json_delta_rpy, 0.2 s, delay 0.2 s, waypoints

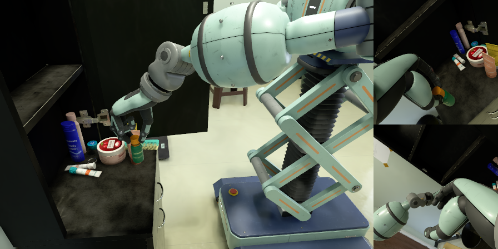R 419 156 363, 1 100 0, 100 -1 0, 50, tips 15 15 125, 23 79 125, 7 79 126, -10 41 66. L 645 297 217, 2 -1 -100, -98 22 -3, 14, tips 14 -31 124, 23 -60 125, 6 -60 124, -10 -43 56. Camera 557 781 540, -6 -85 -52, -100 7 0

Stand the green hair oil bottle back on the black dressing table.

{"right": {"position": {"x": 0.0, "y": 0.3, "z": -0.2}, "thumb": {"thumb_x": 0.1, "thumb_y": -0.5, "thumb_z": 0.0}, "index": {"index_x": -0.1, "index_y": -0.2, "index_z": 0.3}, "middle": {"middle_x": 0.0, "middle_y": -0.6, "middle_z": -0.4}, "ring": {"ring_x": 0.1, "ring_y": 0.2, "ring_z": -0.4}}, "left": {"position": {"x": 61.4, "y": 15.4, "z": -80.0}, "rotation": {"roll": 0.3, "pitch": -0.8, "yaw": 15.2}, "grip": 0.00, "thumb": {"thumb_x": 0.9, "thumb_y": -14.9, "thumb_z": -4.8}, "index": {"index_x": -1.1, "index_y": 6.9, "index_z": -2.0}, "middle": {"middle_x": -0.1, "middle_y": 6.2, "middle_z": -2.5}, "ring": {"ring_x": 0.0, "ring_y": 0.3, "ring_z": -0.3}}}
